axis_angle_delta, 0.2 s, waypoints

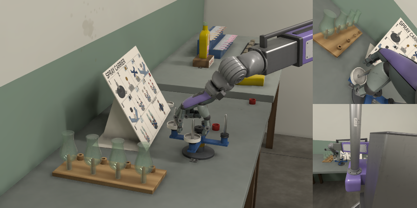R 527 485 118, 0 0 -100, 100 0 0, 64, tips 15 8 122, 24 87 123, 7 87 123, -8 31 77, -18 31 68. Base. Camera 207 1932 720, 27 -90 -33, -96 -30 2

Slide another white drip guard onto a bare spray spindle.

position: 0.1 -0.2 4.2; gripper: 6.3; thumb: 0.0 0.1 0.0; index: 0.0 0.0 0.0; middle: 0.0 0.0 0.0; ring: 0.0 0.0 0.1; little: 0.0 0.1 0.2
